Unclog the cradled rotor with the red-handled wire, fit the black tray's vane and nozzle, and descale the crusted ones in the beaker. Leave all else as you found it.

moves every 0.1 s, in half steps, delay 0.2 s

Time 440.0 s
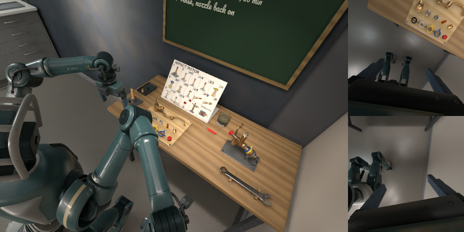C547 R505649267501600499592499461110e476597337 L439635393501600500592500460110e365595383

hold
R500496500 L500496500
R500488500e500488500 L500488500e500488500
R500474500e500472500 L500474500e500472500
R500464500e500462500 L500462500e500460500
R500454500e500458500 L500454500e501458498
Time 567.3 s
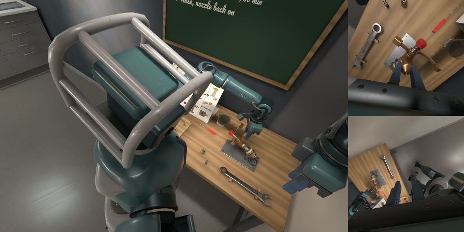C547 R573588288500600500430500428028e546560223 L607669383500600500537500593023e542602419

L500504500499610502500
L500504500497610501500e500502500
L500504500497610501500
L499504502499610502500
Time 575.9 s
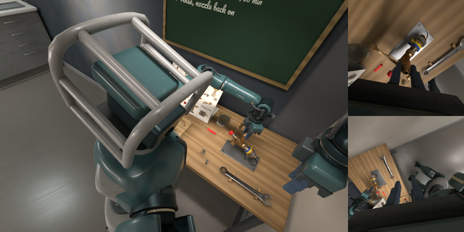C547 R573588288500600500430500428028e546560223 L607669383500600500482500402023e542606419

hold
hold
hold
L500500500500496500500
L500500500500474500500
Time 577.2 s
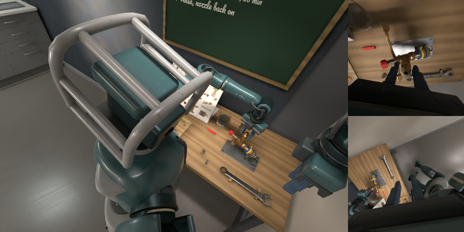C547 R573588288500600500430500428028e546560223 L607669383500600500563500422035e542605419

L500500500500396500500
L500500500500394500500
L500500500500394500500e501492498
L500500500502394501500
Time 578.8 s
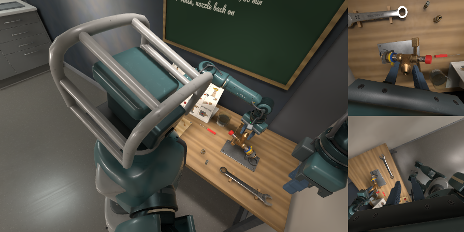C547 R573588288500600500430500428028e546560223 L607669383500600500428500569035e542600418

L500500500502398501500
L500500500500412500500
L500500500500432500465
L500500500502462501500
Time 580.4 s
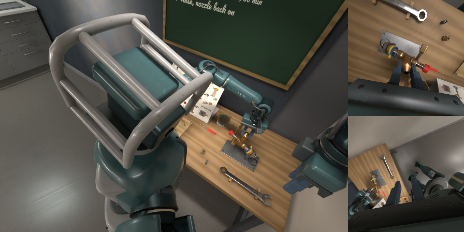C547 R573588288500600500430500428028e546561223 L607669383500600500416500555023e542599418

L498500499497608501500e499504502
L498500499497608501500
L498500499500608500500
L498500499498606499500
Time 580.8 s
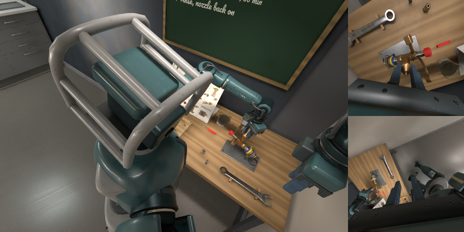C547 R573588288500600500430500428028e546560223 L607669383500600500492500600023e542601418

L497500501497606501500
L497500501499608502500
L499500502499608502500
L499500502497608501500e500498500
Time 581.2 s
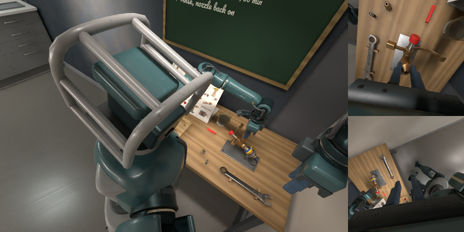C547 R573588288500600500430500428028e546561223 L607669383500600500558500582023e542603419

L499500502497608501500
L499500502499608502500
L499500502500606500500
L499500502500606500500
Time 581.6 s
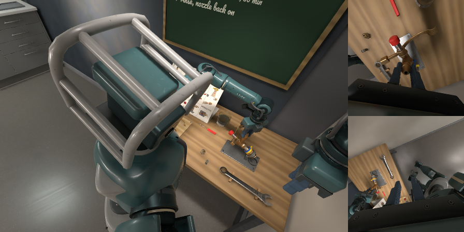C547 R573588288500600500430500428028e546561223 L607669383500600500599500514023e542603419

L499500502499608502500
L499500502499608502500
L500500500500608500500
L500500500500608500500
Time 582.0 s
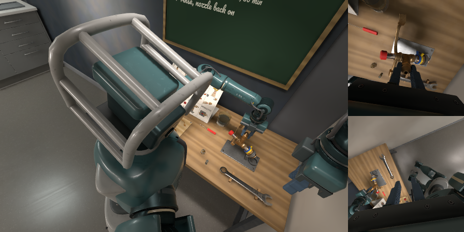C547 R573588288500600500430500428028e546561223 L607669383500600500572500431023e542606419

L500500500499608502500e501500498
L500500500499604502500
L500500500498584499500
L500500500498562499512
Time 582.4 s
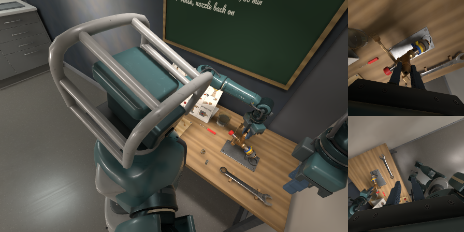C547 R573588288500600500430500428028e546561223 L607669383500600500501500400023e542606419

L500500500499534502500
hold
hold
hold
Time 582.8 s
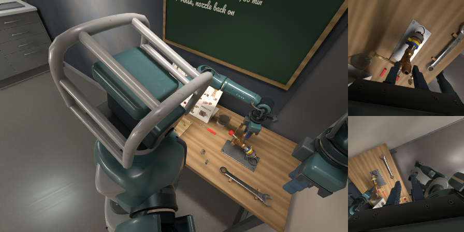C547 R573588288500600500430500428028e546561223 L607669383500600500472500404035e542607419

hold
L500500500500496500500
L500500500500472500500
L500500500501444498500
L500500500501418498500
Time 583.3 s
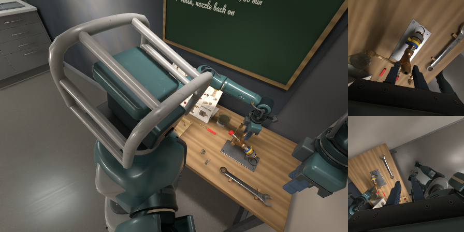C547 R573588288500600500430500428028e546561223 L607669383499600500476500403035e542607419

L500500500500402500500e501490498
L500500500500394500500
L500498500502390501500
L500500500500390500500
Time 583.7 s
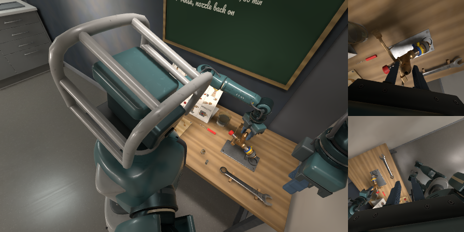C547 R573588288500600500430500428028e546561223 L607669383500600500539500408035e542606419

L500500500500390500500
L500500500500390500500
L500500500500390500500
L500500500500390500500e501490498
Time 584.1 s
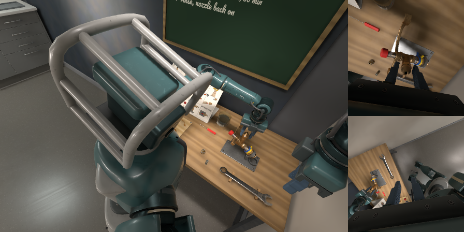C547 R573588288500600500430500428028e546561223 L607669383500600500597500476035e542605419

L500500500502392501500
L500500500502392501500
L500502500500390500500
L500500500500390500500
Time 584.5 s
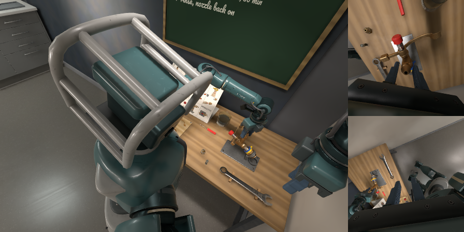C547 R573588288500600500430500428028e546560223 L607669383500600500584500554035e542603418

L499500502500390500500
L500500500502390501500e499488497
L500500500502390501500
L501498498500392500500
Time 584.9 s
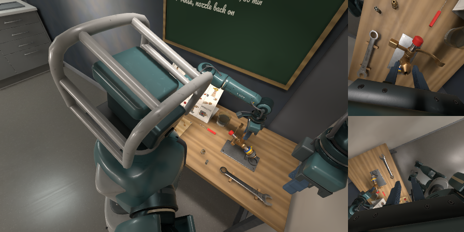C547 R573588288500600500430500428028e546561223 L607670383500600500527500596035e542603419

L500500500500394500500
L499500502502408501500
L500500500502430501465
L500500500500460500500
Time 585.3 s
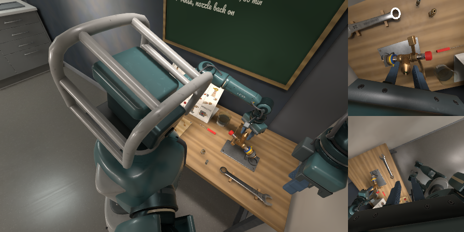C547 R573588288500600500430500428028e546561223 L607669383500600500450500587035e542601418

hold
hold
hold
hold
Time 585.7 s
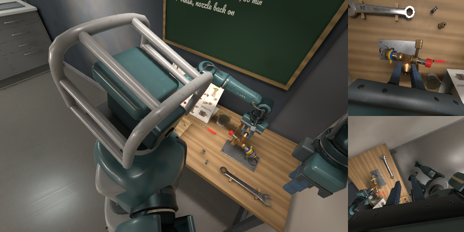C547 R573588288500600500430500428028e546561223 L607669383500600500430500572023e542601418

L500500500500524500500
L500500500500550500500
L500500500500576500500
L500500500500596500500e500502500
L500500500498606499500
